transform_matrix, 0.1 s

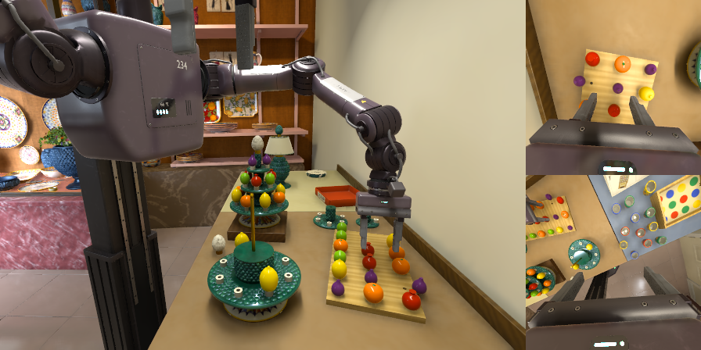R 394 -205 1352, 0 0 -100, 0 -100 0, 110. L 584 142 972, 3 -16 -99, -98 -18 0, 59. Base. Camera 562 -474 1290, -39 89 -25, 92 40 -2
right matrix: 1.000 0.000 -0.002 0.394 0.000 -1.000 0.001 -0.205 -0.002 -0.001 -1.000 1.352; gripper: 0.110
left matrix: 0.177 -0.984 0.025 0.584 -0.971 -0.179 -0.161 0.142 0.163 0.004 -0.987 0.972; gripper: 0.059
base: 0.000 0.000 0.000

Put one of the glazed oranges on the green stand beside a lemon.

right matrix: 1.000 0.000 -0.001 0.394 0.000 -1.000 0.001 -0.205 -0.001 -0.001 -1.000 1.352
left matrix: 0.182 -0.982 0.040 0.619 -0.964 -0.187 -0.188 0.179 0.193 -0.005 -0.981 0.963
